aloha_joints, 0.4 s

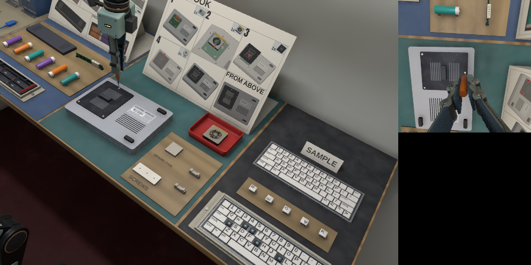R joints 8 43 15 87 -10 54 -99, 578 38 115, -4 4 -100, 95 32 -2, 11. Torso joints 371. Base. Camera 21 -596 739, 59 35 -73, 59 -80 9
[0.132, 0.748, 0.265, 1.519, -0.166, 0.936, -1.727, 0.08, 0.371, 0.000, 0.000, 0.000]

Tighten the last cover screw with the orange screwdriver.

[0.238, 0.803, 0.469, 1.482, -0.383, 1.015, -2.504, 0.04, 0.371, 0.000, 0.000, 0.000]
